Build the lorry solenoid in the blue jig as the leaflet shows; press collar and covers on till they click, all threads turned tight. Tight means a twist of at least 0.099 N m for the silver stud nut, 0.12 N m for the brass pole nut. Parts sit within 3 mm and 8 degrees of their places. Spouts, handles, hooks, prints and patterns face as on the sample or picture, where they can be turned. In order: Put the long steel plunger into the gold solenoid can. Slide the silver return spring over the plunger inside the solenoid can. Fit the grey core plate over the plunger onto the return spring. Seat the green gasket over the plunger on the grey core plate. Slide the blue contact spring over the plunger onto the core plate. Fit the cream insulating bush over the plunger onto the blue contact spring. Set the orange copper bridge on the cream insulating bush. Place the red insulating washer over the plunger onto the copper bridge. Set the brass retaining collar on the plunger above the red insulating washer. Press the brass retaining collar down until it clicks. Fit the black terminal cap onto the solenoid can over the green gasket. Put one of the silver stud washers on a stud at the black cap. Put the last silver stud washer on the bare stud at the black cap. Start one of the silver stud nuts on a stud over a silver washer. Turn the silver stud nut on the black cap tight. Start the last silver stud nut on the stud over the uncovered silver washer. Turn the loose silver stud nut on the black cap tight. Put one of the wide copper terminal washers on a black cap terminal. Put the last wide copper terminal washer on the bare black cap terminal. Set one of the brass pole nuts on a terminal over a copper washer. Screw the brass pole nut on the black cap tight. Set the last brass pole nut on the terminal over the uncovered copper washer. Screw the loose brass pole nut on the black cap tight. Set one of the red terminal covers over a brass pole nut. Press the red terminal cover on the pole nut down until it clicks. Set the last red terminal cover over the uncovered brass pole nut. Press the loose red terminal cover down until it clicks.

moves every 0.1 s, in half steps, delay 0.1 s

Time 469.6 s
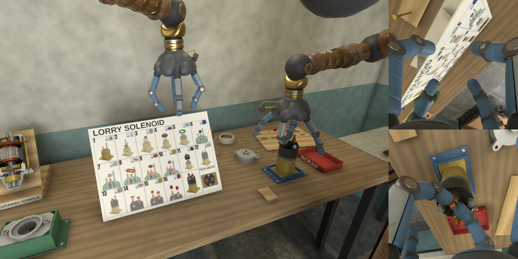C525 R584606433500600500561500579011t500485663i623500673m499515663r376500673e677526478 L484563424500600500599500516083t500551679i552500679m500449678r448500679e441471331

R502500499500410500500t500498499i504500498m501502499
R502500499500398500500t500497500m501502499
R503498497500396500500t500497500m501502499e475440520
R502498499499396502500
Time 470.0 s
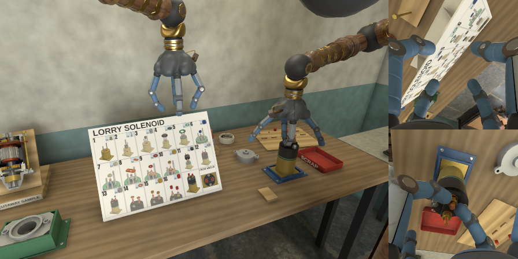C525 R584606433500600501498500600016t500482663i628500670m499518663r372500671e672513483 L484564424500600500599500516083t500551679i552500679m500449678r448500679e441471331

R504498499498398499500i504500497r495500497
R504498499500400500500i511500493r489500493e474444511
R502498499500402500500i513500491m500501500r487500491
R502498499498404499500i512500491r488500491
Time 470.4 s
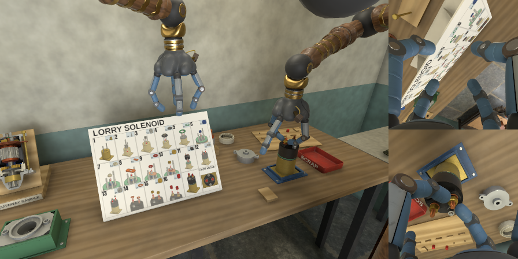C525 R584606432500600500428500570018t500481663i636500666m499519662r365500666e667500485 L484563424500600500599500516083t500551679i552500679m500449678r448500679e441471331

R502498499498412499500i507500494r492500494
R502498499500432500500r495500496e484468504
R504498499500466500500i503500498
Rr499500499
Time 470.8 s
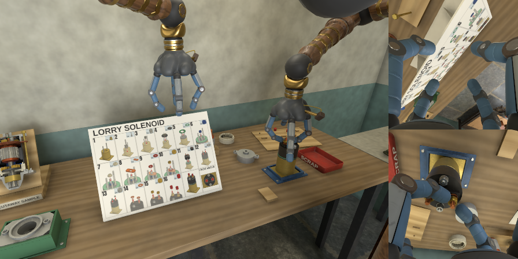C525 R584606432500600500402500519019t500481663i644500659m499519662r355500658e663493486 L484564424500600500599500516083t500551679i552500679m500449678r448500679e441471331

R502500499r498500498
hold
Rt500504500i501500499m501496500r498500498
R502500499500504500500t500505500
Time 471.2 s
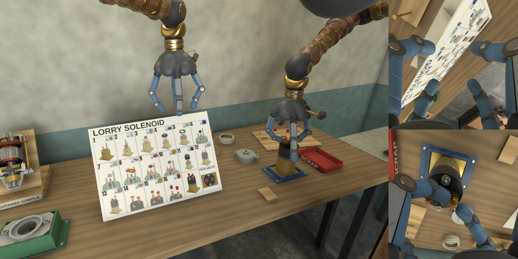C525 R585606432500600500402500518019t500481663i644500659m499519662r356500660e663493486 L484563424500600500599500516083t500551679i552500679m500449678r448500679e441471331

R502500499500516500500t500505500m500496500
R502498499499538502500t500499500m500495500
R502500499501560502500t500501499m500499499
R502500499500582500500t500505496i499500500m500494495r499500499
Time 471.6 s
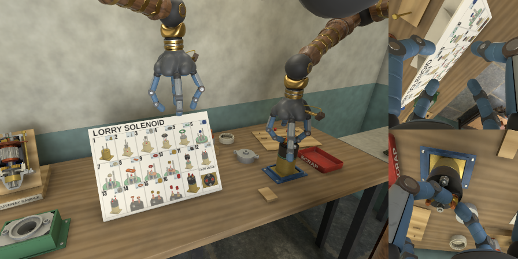C525 R585606432500600500407500538013t500483663i644500659m500516663r357500660e665497486 L484563424500600500599500516083t500551679i552500679m500449678r448500679e441471331

R502500499500594500500t500508494i495500504m500491492r503500503e526558491
R501500498500598500500t500508494i492500507m499489492r507500506
R502498499500600500500i493500505r509500507
R502498499502602501500i494500504m500490493r509500506e523558486
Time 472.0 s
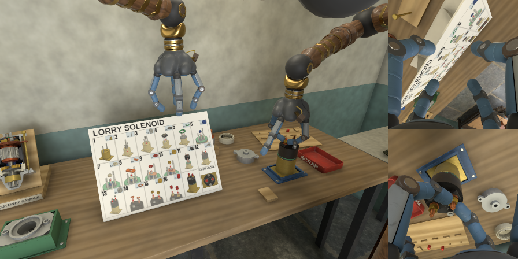C525 R585606432500600499455501589010t500485662i636500666m500515662r361500664e671509484 L484563424500600500599500516083t500551679i552500679m500449678r448500679e441471331

R502498501502604501500t500507496i495500503r507500505
R502498501500604500500i492500505r506500504e523566478
R502498501500604500500i492500505r507500505
R502500499500586500500t500507495i492500504r505500503
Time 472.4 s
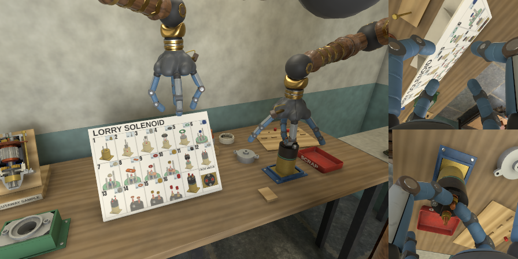C525 R584606433500600500532500595010t500485662i628500671m499515662r370500670e677523479 L484563424500600500599500516083t500551679i552500679m500449678r448500679e441471331

R502500499500562500500m501491494r502500501e509538484
R502500499502524501500t500503498i501500500m500496497r499500499
R502500499502484501500t500499500i505500498m499500500r494500497
R502498499500446500500m500501500r491500494e488468513
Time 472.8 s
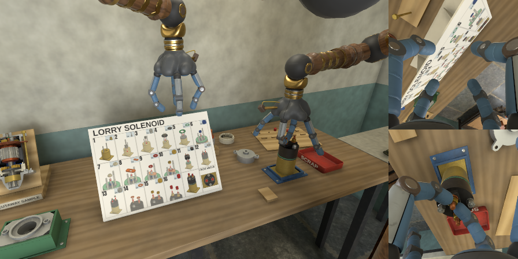C525 R584606433500600500562500579010t500485663i624500673m499515662r378500675e678526478 L484563424500600500599500516083t500551679i552500679m500449678r448500679e441471331

R502498499500414500500t500498500m501502500r495500497
R502500499500398500500t500498500m501502500
R503500497500396500500t500498500m501502500e475436522
R502498499500396500500t500498499
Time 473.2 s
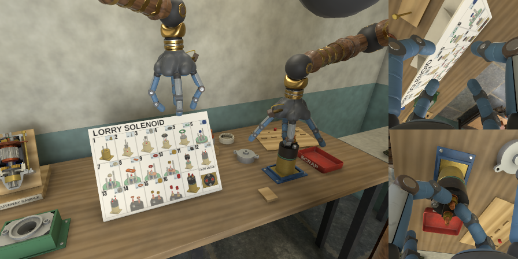C525 R584606433500600500502500600016t500482663i627500672m499518662r371500671e673513483 L484564424500600500599500516083t500551679i552500679m500449678r448500679e441471331

R502498499500398500500e477446514
R502498499498400499500t500499500i505500496r495500496
R505498497498400499500i509500493r490500493
R502498499500402500500i511500492m500501500
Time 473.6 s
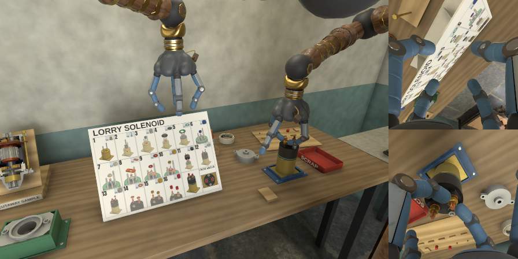C525 R584606433500600500431500573018t500481662i629500671m500518662r371500671e667501485 L484563424500600500599500516083t500551679i552500679m500449678r448500679e441471331

R502498499500412500500i514500490r491500493e477454506
R502498499500428500500t500503500i512500491m500497500r488500490
R504500499500462500500t500505500m500496501
R502500499500500500500t500505500
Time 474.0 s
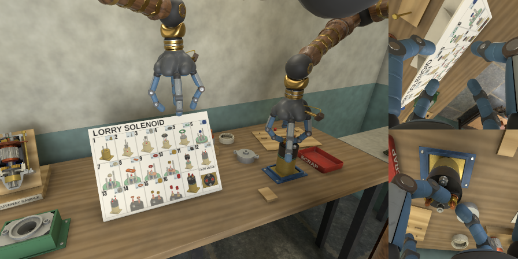C525 R585606432500600501402500521016t500482663i645500659m500518662r361500664e662493486 L484564424500600500599500516083t500551679i552500679m500449678r448500679e441471331

R502500499500532500500t500499500m500495500
R502500499500556500500t500502499m500497498
R501500498499578502500t500505496i498500501m500493494r501500500e526548495
R502500499500594500500t500508494i494500505m500490491r505500504
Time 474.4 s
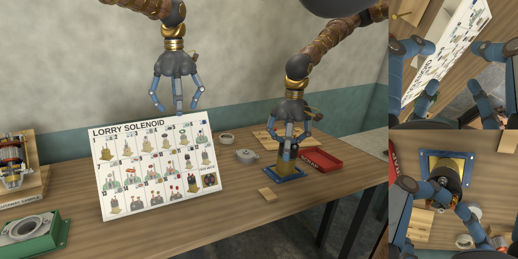C525 R584606432500600500412500548012t500483663i645500659m500515663r357500660e666499486 L484564424500600500599500516083t500551679i552500679m500449678r448500679e441471331

R502498499500600500500t500508494i491500507m500489492r508500506
R502498501500600500500t500508495i492500506r507500505e529560487
R502498499500600500500i495500504r504500503
R502498499502602501500i498500501r501500501
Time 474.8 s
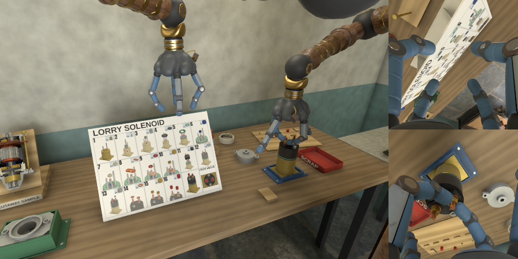C525 R584606432500600499469501595010t500485662i631500670m500515662r370500671e672511483 L484563424500600500599500516083t500551679i552500679m500449678r448500679e441471331

R502498501502604501500m500489492e525564480
R502498501500604500500
R502498501500592500500i495500503r501500500
R502500499502568501500i494500504e512544481
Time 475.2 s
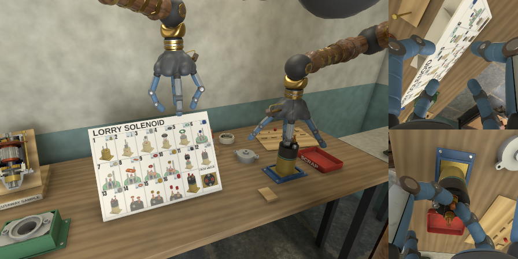C525 R584606433500600499545501589010t500485663i630500670m499515662r370500670e677525479 L484563424500600500599500516083t500551679i552500679m500449678r448500679e441471331

R502498499502532501500t500504497i497500502m500494496r499500500
R502498499502492501500t500499500i503500498m500499500r499500500
R501500498500454500500m500501500r499500500
R501498496500420500500t500498500m501502500e481450522
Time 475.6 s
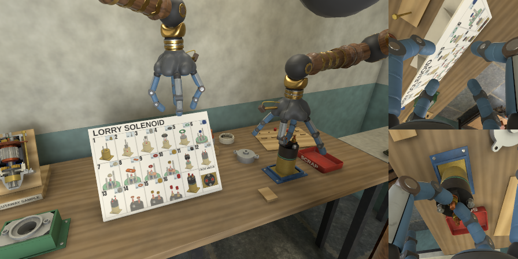C525 R584606433500600500556500583012t500484663i627500672m499515663r370500670e677524479 L484563424500600500599500516083t500551679i552500679m500449678r448500679e441471331

R503498497500400500500t500498499m501502499
R503498497500394500500t500497500m501502499
R502498499500396500500m501502499e476440518
R502498499498398499500
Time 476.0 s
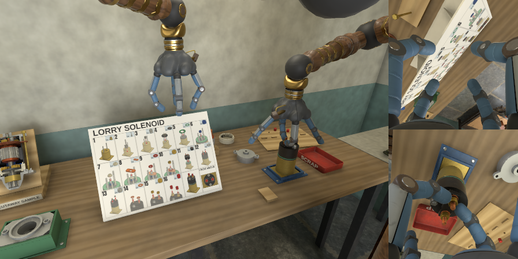C525 R584606433500600501485499599017t500482663i629500670m499518663r370500671e671511483 L484564424500600500599500516083t500551679i552500679m500449678r448500679e441471331

R502498499498400499500i507500495r493500495
R504500499500402500500i512500491
R504500499500402500500i513500490r487500490e477450508
R504498499498408499500i510500492
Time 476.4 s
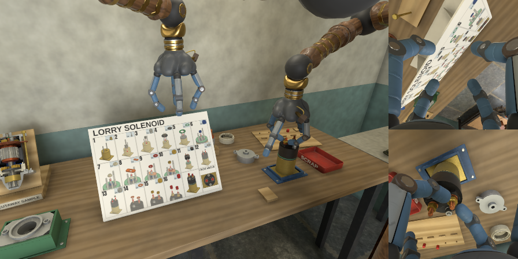C525 R585606432500600501421500562019t500481663i637500665m500519662r365500667e665498486 L484564424500600500599500516083t500551679i552500679m500449678r448500679e441471331

R502498499498422499500t500502500i507500494m500498501r491500492
R502498499500456500500t500505500m500496501
R502498499500492500500t500505500m500495500
R502500499500526500500t500500499m500495500
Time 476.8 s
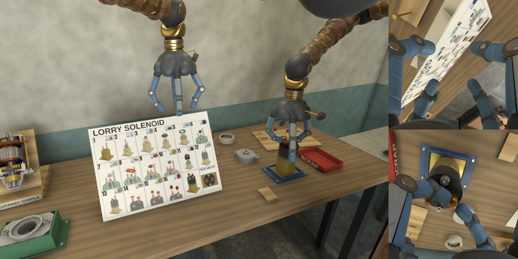C525 R585606432500600500402500520014t500483663i646500658m500517663r358500661e662492486 L484564424500600500599500516083t500551679i552500679m500449678r448500679e441471331

R502500499499552502500t500499499m500497499e521532498
R502500499500574500500t500504497i498500501m500496496r497500497
R502500499500592500500t500508496i493500506m500492494r501500500e527554493
R502500499500598500500t500510494i492500506m499488491r504500504
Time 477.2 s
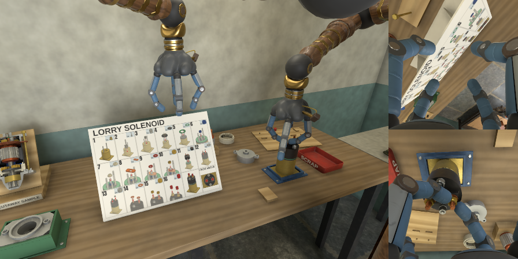C525 R585606432500600500420501560012t500484663i645500658m501515663r359500662e667501485 L484563424500600500599500516083t500551679i552500679m500449678r448500679e441471331

R500500500502600501500t500508495i492500506r506500505e528560489
R500500500502602501500i492500506r506500504
R502498501500602500500i492500505r506500504
R502498501500604500500i492500505r505500504e526564481
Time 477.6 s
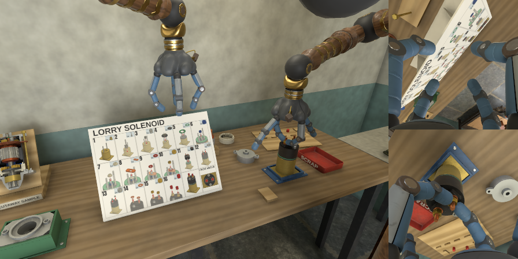C525 R584606432500600500485500599010t500485662i635500666m499515663r367500668e673514483 L484563424500600500599500516083t500551679i552500679m500449678r448500679e441471331

R502500501502604501500i492500505r507500504
R502500499502594501500i492500505m501489492
R502500499500572500500i492500504e514548481
R502500499500540500500t500504497i497500501m501493495r500500501
